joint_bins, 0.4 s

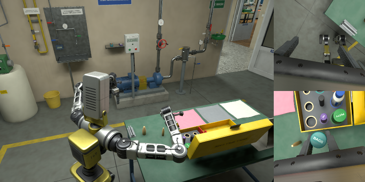R joints 91 63 -74 112 -108 100 74, 472 -321 166, 36 -21 -91, -50 -87 0, 35. L joints 114 51 -83 104 -68 110 47, 390 221 252, 0 0 -100, -21 -98 0, 110. Torso joints 366. Base. Camera -441 -740 1037, 66 57 -49, 64 -77 -2

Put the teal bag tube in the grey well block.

127 116 127 71 117 114 95 1 128 128 128 128 128 128 128 255 128 128 128 128
